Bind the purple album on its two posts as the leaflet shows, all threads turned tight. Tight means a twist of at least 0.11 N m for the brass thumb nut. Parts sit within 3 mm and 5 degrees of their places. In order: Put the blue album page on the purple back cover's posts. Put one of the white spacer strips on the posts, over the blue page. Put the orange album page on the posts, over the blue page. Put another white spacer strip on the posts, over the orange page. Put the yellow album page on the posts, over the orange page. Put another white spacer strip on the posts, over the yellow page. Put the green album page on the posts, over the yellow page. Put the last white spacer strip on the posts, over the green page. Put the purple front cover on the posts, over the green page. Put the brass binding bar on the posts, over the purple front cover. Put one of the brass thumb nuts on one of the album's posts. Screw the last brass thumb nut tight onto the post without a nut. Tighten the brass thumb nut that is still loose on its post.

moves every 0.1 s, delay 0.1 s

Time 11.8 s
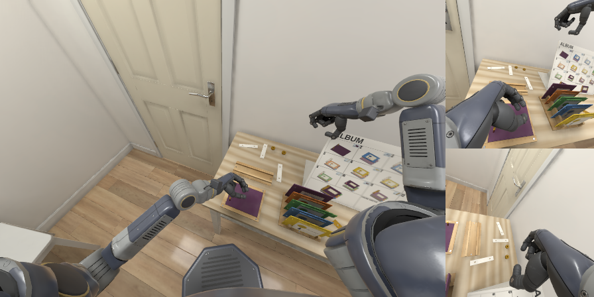C551 R588593349499600500447500585019t517523606i517570607m506544574r490540566l479539560e616590271 L522635309576560475473494404012t515467625i523440625m506440625r490459566l479461559e415626249

L534512490498503489500e514504503
R498499499500500500500 L534513490499503489500e514503506
L535513490499504489500
L535512490499504489500
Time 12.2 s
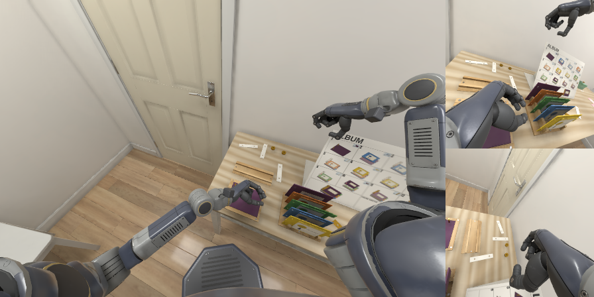C551 R590593349500600500446500584019t517523606i517570607m506544574r490540566l479539560e616590270 L538641305584545469466497406012t515467625i523440625m506440625r490459566l479461559e422628251

L534512490499503491500
L532512489500501494500
L524508490500500497500
L511503495
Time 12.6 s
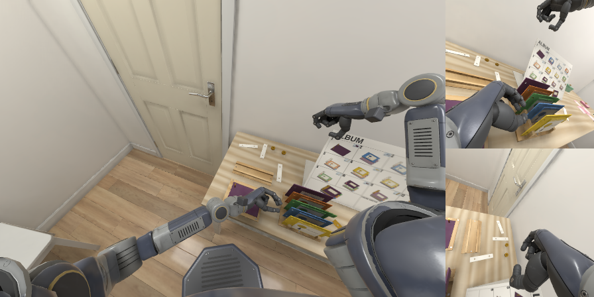C551 R590593349500600500446500584019t517523606i517570607m506544574r490540566l479539560e616590270 L553646300587535465462500407012t515467625i523440625m506440625r490459566l479461559e428629258

hold
hold
hold
hold
